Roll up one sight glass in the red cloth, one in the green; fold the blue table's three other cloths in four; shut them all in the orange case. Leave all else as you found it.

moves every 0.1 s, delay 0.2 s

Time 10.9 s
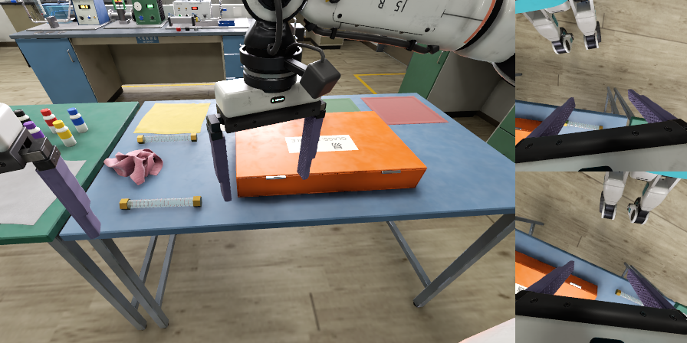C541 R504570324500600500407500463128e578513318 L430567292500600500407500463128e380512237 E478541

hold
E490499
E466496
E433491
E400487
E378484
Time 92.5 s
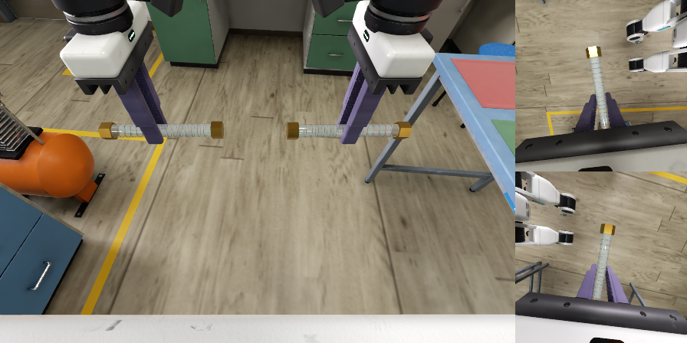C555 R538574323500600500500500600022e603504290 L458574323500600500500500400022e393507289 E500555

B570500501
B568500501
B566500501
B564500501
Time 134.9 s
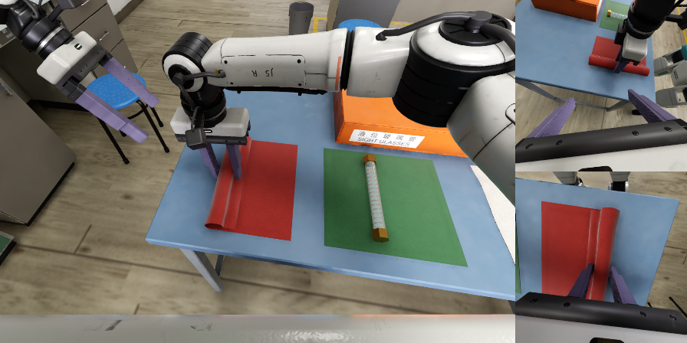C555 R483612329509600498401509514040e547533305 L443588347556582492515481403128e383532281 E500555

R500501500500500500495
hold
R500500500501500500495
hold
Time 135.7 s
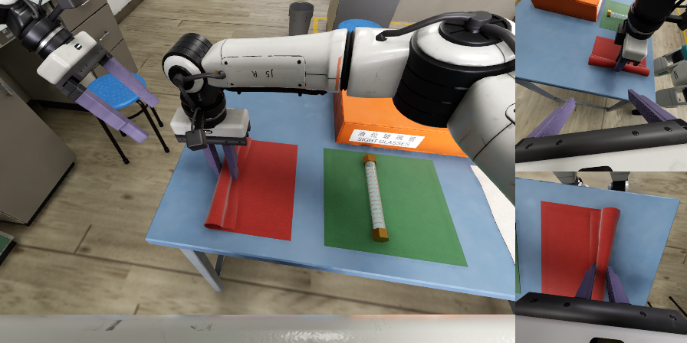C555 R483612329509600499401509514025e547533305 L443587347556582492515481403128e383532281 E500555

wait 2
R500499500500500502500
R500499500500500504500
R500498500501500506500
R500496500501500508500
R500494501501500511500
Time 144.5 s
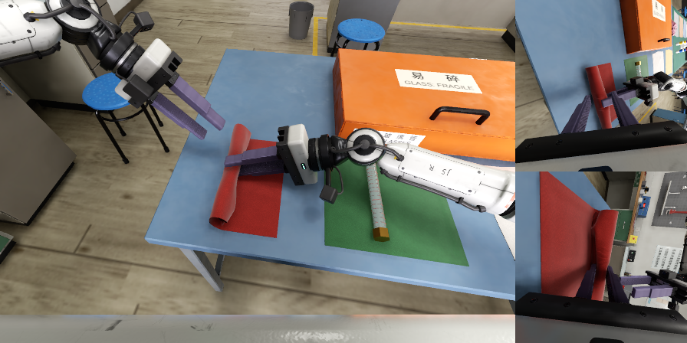C555 R485604329408537513464407506024e608570277 L478589340564576490574435484050e390529287 E500555

L508510499
L505506499
L503503500
hold
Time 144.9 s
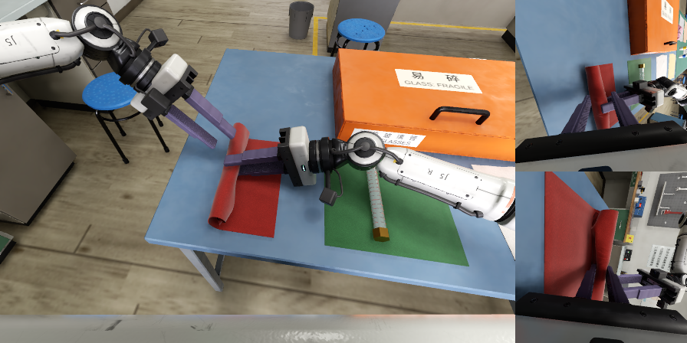C555 R485604329407534513466406505024e608571275 L483596339564576490576436488050e392531289 E500555

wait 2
L500500500
L502502500
L504504499
L505506499
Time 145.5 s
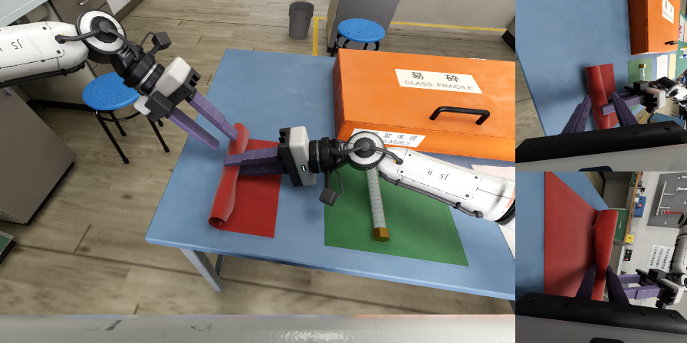C555 R485604329407534513466406505024e608571275 L483596339564576490576436488050e392531289 E500555

L506508499500499500500
L508510500
L509511499
L508510499
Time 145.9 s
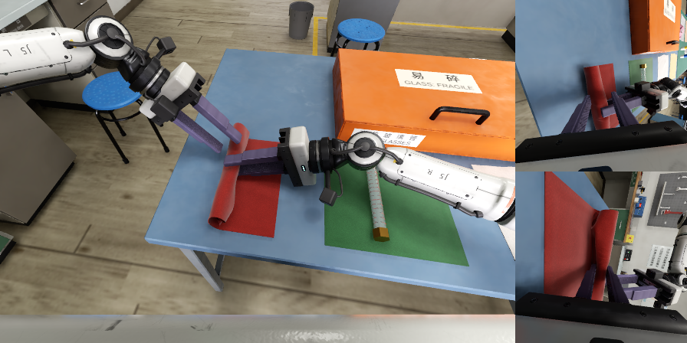C555 R485604329407534513466406505024e608571275 L485599339564576491576436489050e393532290 E500555

L507508499
L505507499
L504505499
L503503500
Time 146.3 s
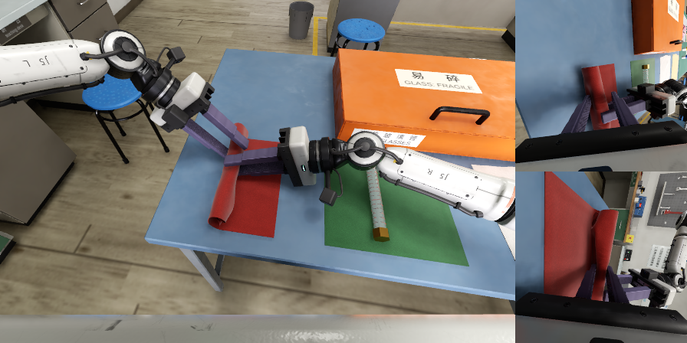C555 R485604329407534513466406505024e608571275 L489603338564576491576435489050e396535292 E500555

hold
L500501500
hold
hold
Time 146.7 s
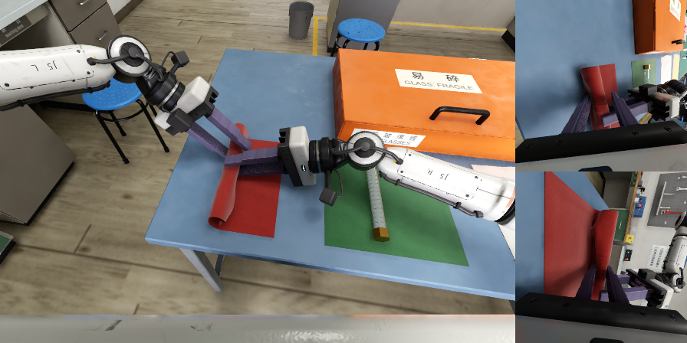C555 R485604329407534513466406505024e608571275 L490604338564576491576435489050e396535292 E500555

L500500500500500500495
hold
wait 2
L500500500500500500495
hold
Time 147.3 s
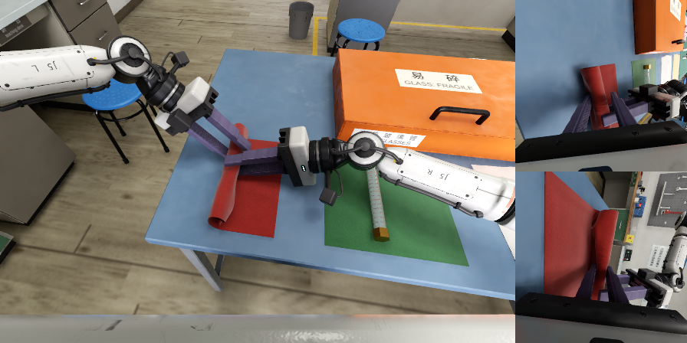C555 R485604329407534513466406505024e608571275 L490605338564576491576435489045e396535292 E500555

L500499500500500500495
hold
L501499500500500500495
hold
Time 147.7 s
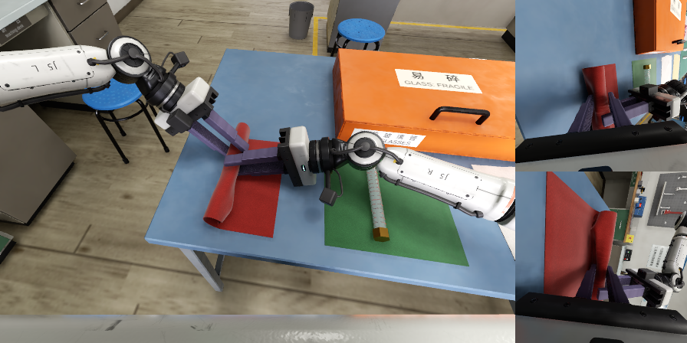C555 R485604329407534513466406505024e608571275 L490605338564576491576436489035e396535292 E500555

L500500500500500500495
hold
L501499499500500500495
hold
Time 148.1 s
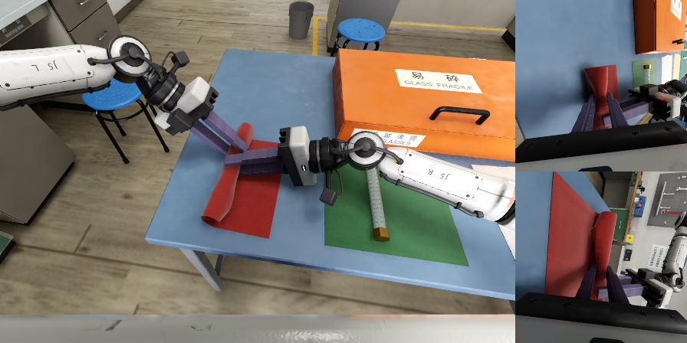C555 R485604329407534513466406505024e608571275 L490605339564577491576436489027e396535292 E500555

hold
hold
L501499500499499499495
R500500500
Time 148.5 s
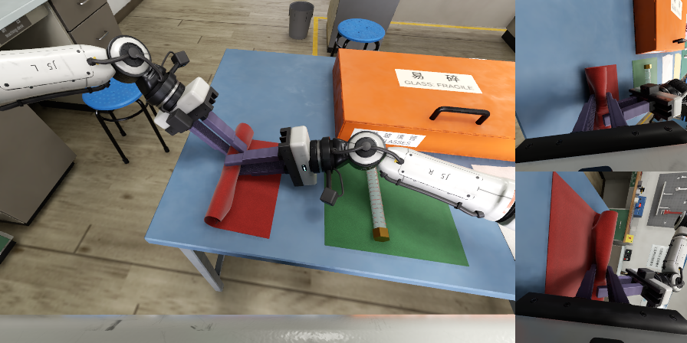C555 R485603329407534513466406505024e608571275 L490605338563577491576436488026e396535292 E500555

hold
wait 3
R499500500500500500514
hold
hold
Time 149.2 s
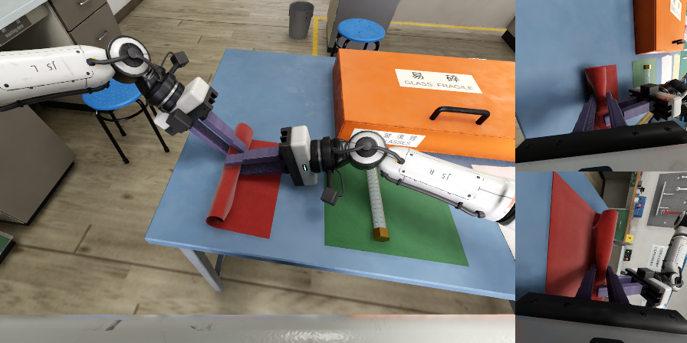C555 R485603329407534513466406505024e608571275 L490605338564577491576436489025e396535292 E500555

L501500500500500500505
hold
hold
hold
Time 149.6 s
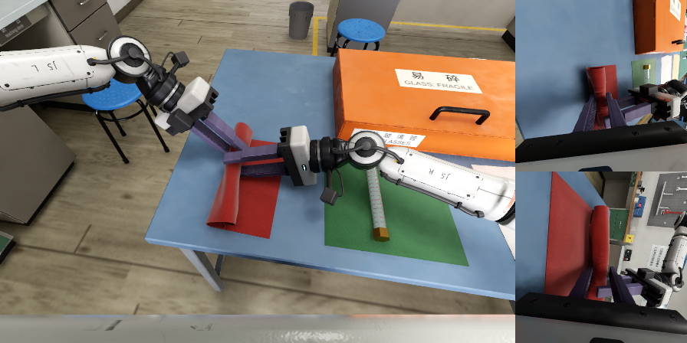C555 R485603329407534513466406505038e608571275 L490605338564576491576436489025e396535292 E500555

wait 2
R501500499
R503500499
R506498499
R509496498
R513495498
R515494498499500499500
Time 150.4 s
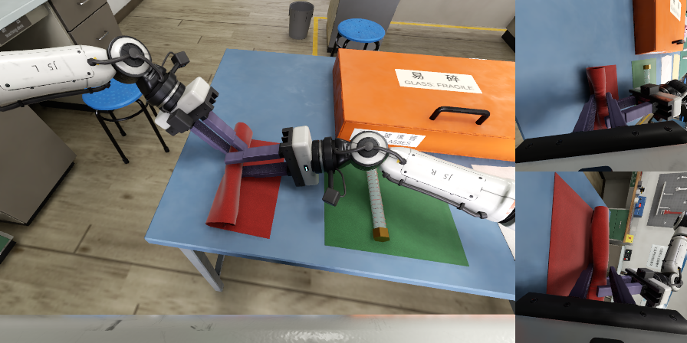C555 R486603328407534513466406505038e609571274 L490605338564576491576436489025e396535292 E500555

R515492498
R515491498500500498500
R516490497500500496500
R517489497499500496500
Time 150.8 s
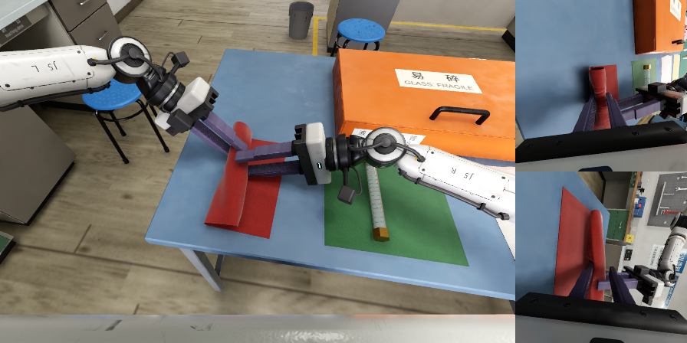C555 R492600327407535513465406506038e613568272 L490605338564576491576436489025e396535292 E500555

R517488497499500496500
R516487497499500495503
R517488497499500494500
R518489496499500493505
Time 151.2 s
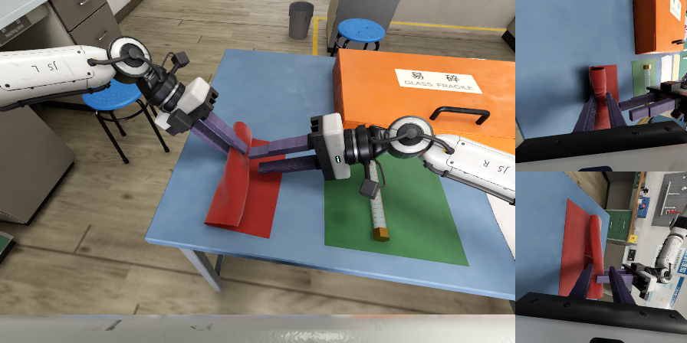C555 R501595326410541513459409507038e620560269 L490605338564576491576436489025e396535292 E500555

R521490494499500491500
R523492492499500489509
R525494489498499487500
R526496487497499485500
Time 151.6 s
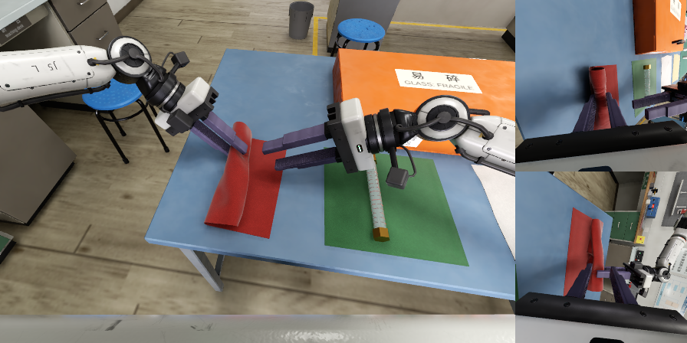C555 R508591324415550513450414508043e623554268 L490605338564576491576436489025e396535292 E500555

R527496487497500483500
R527496487497500483500e506478498
R525496488498500486500e503483498
R521497490498499488503e502489499
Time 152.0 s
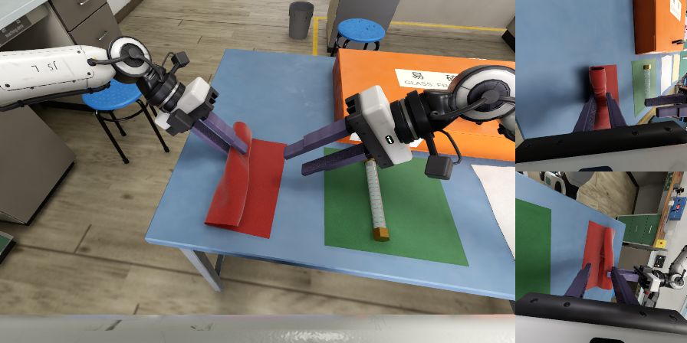C555 R519588319428568511432427511047e627545266 L490605338564576491576436489025e396535292 E500555

R515498493498499491500
R508499496499500494500
R503499498
R501500499
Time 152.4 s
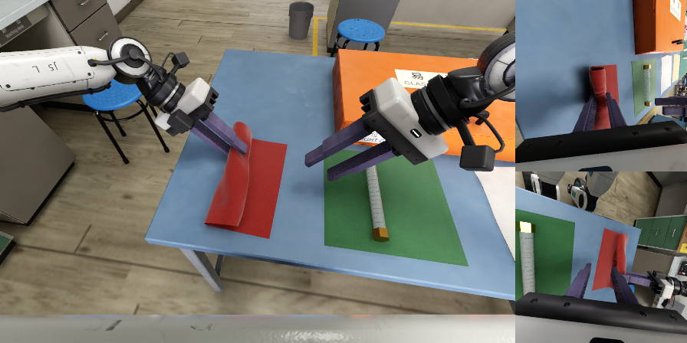C555 R528587315442581508420441512050e628539265 L490605339564576491576436489025e396535292 E500555

hold
hold
hold
hold
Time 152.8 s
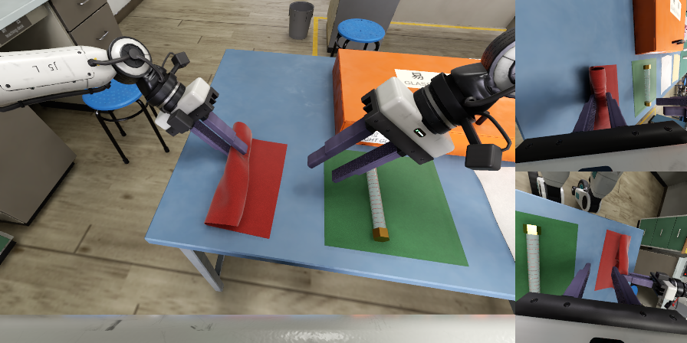C555 R529587314444582508419443513050e628539265 L490605338564576491576436489025e396535292 E500555

L500500500500500501500
L500500500500500503500
L500500499500500506500
L499501499501500509500
L499501500502500511500
L499502500502500513500
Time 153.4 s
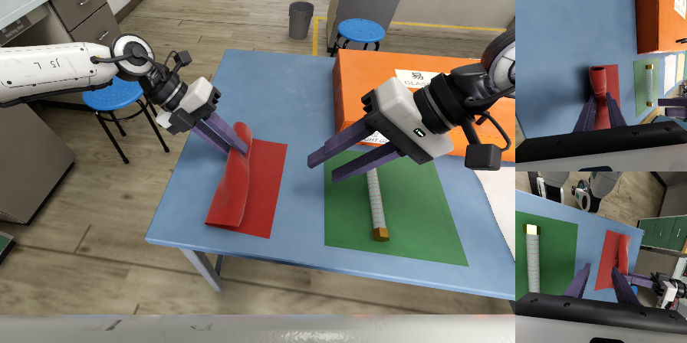C555 R529587314443582508419443513050e628539265 L490605338560579491579439489025e398533293 E500555

L498502500502500514500
L498502500501500513500
L498501501502500513500
L497501501502500513500
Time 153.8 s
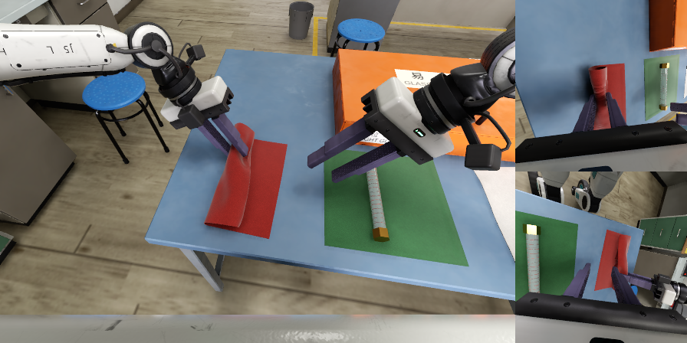C555 R529587314443582508419443513050e628539265 L490606338544589494589455487025e404526297 E500555

L498501500502500513500
L497502500502500514500
L497502500502501514500
L498503501502501513500
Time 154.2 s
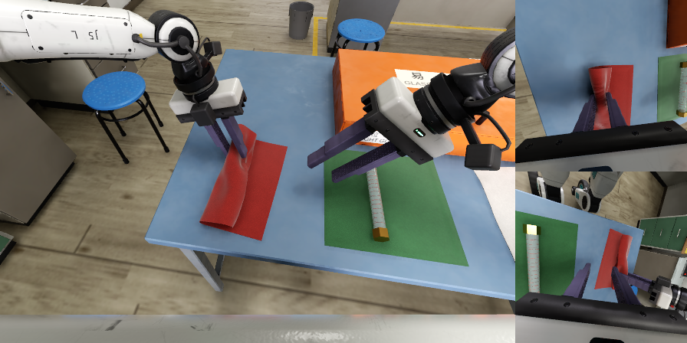C555 R529587314444582508419443513050e628539265 L489607339526596496596474487025e412520300 E500555

L498503501502500513500
L497503500502500513500
L497503500502500513500
L497504500502500513500
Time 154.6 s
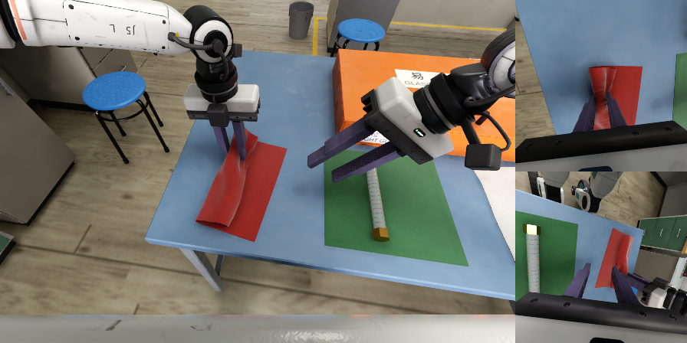C555 R529587314444582508419443513050e628539265 L488608339506600499599494486025e424515302 E500555

L497503500502500513500
L497503500502500513500
L498502501502500512500
L498502501501500510500
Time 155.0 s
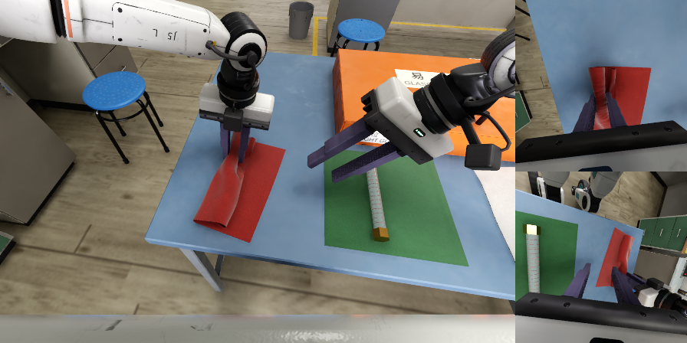C555 R529587314444582508419443513050e628539265 L486610339486599501598514486025e435514303 E500555

L499501500501500507500
L499501499501500504500
hold
L499500500500500501500
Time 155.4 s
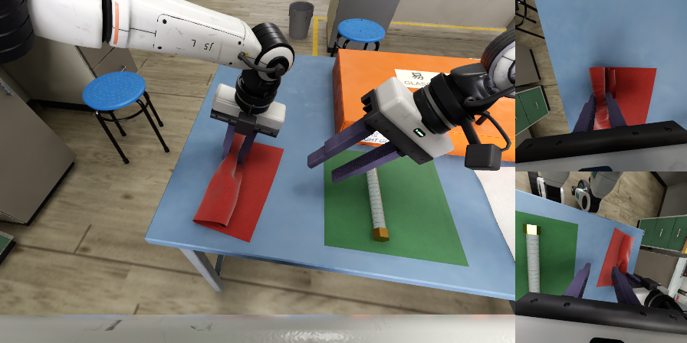C555 R529587314444582508419443513050e628539265 L485610339471596503595529486025e445515304 E500555

hold
hold
R495501499500500499500
R489502498501500497497
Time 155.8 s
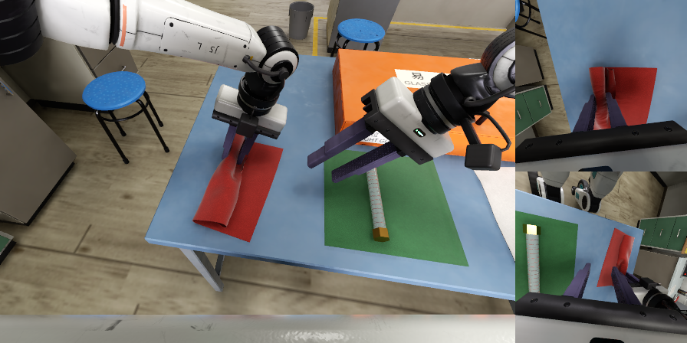C555 R529587314443582508419443513050e628539265 L485611339469595504594531487025e446515304 E500555

R481504497502501494500
R473505496502501492500
R464507494503502490500
R459508493503502488500
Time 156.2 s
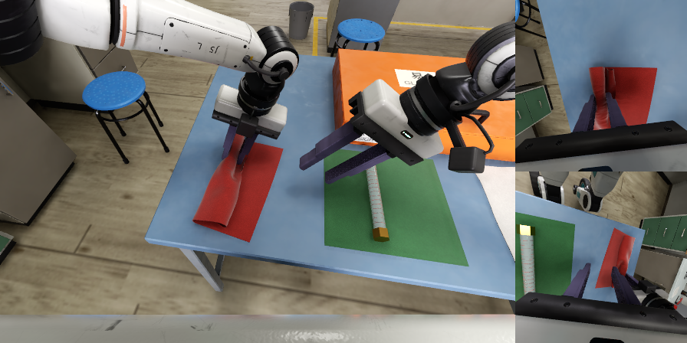C555 R525588313447584510416447512050e625539270 L485611339469595504594531487025e446515304 E500555

R458508493503502488500
R461508495503502489500e446490541
R466508496502502490500
R470508498501501492500
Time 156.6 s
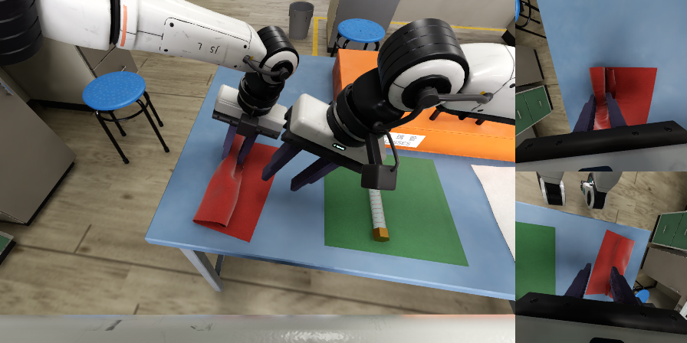C555 R508591311463592515409461513047e607538290 L485611339469595504594531487025e446515304 E500555

R475508499501500494500
R479508501500500495500
R481508502500500495500
R482509502499500495500
